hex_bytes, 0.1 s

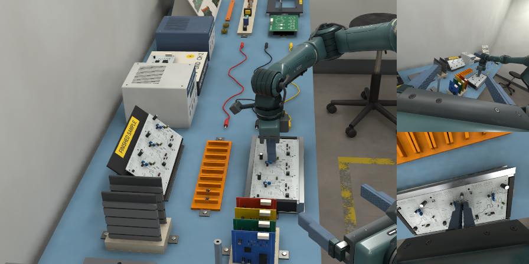R 141 833 1174, 6 100 -1, 14 0 99, 5. L 178 560 649, -49 7 87, 87 0 49, 110. Base. Camera 881, -3 54 84, 100 5 0

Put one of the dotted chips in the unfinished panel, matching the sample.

805803800800800800FFF800800800800800800000800800800
